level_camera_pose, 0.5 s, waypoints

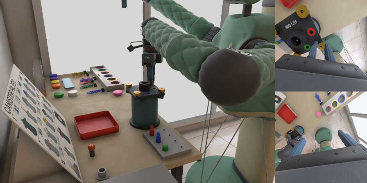R -63 22 1180, 0 100 0, -2 0 100, 110. L 53 315 927, 0 100 0, 31 0 95, 25. Base. Camera 481, 0 37 93, 100 1 0
R484506545500600500498500600110 L513579482500600500531500595025 B500500500

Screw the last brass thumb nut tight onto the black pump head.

L513579481500600500599500514016
